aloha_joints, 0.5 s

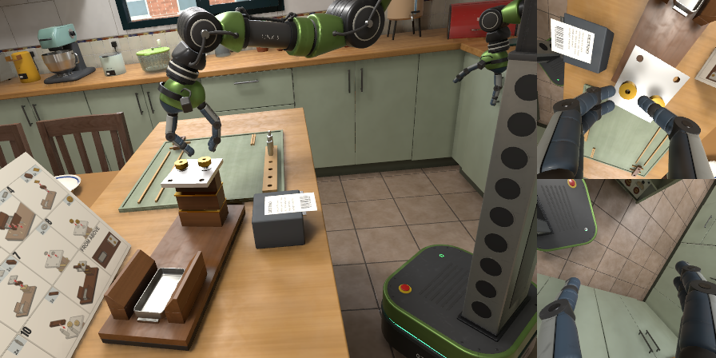R joints 2 -53 126 0 -89 0, 151 -222 954, 42 -2 -91, 91 -4 42, 126, tips 0 -75 146, 12 74 147, -12 74 147. L joints 74 31 71 6 -70 169, 259 808 1082, -5 -10 -99, 45 88 -12, 30, tips 0 24 145, 12 -23 147, -12 -23 146. Torso joints 835. Base. Camera -435 1138 1386, 72 -51 -47, -63 -77 -11
[1.288, 0.544, 1.244, 0.111, -1.217, 2.943, 0.24, 0.000, 0.024, 0.145, 0.012, -0.023, 0.147, -0.012, -0.023, 0.146, 0.041, -0.921, 2.201, 0.002, -1.545, 0.007, 1.00, 0.000, -0.075, 0.146, 0.012, 0.074, 0.147, -0.012, 0.074, 0.147, 0.835, 0.000, 0.000, 0.000]

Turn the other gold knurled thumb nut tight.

[1.288, 0.538, 1.175, 0.115, -1.142, 2.932, 0.24, 0.000, 0.024, 0.145, 0.012, -0.023, 0.147, -0.012, -0.023, 0.146, 0.039, -0.921, 2.201, 0.003, -1.545, 0.010, 1.00, 0.000, -0.075, 0.146, 0.012, 0.074, 0.147, -0.012, 0.074, 0.147, 0.835, 0.000, 0.000, 0.000]
